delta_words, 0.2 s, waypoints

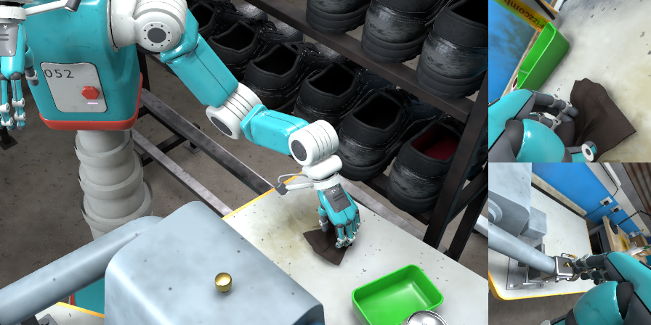R -251 442 524, 0 100 0, 0 0 -100, 63, tips 10 -8 81, 14 69 82, 3 70 83, -8 70 80, -19 69 68. L 151 779 585, 1 100 -2, -56 2 83, 26, tips 10 -13 82, 14 -50 83, 3 -49 82, -8 -44 80, -18 -46 72. Camera 1550, 0 72 69, 100 -1 0

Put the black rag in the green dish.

R right 0 tipaway 0 L left 19 down 1 tipaway 0 open 1t500501500m500500500r500500500l500500500
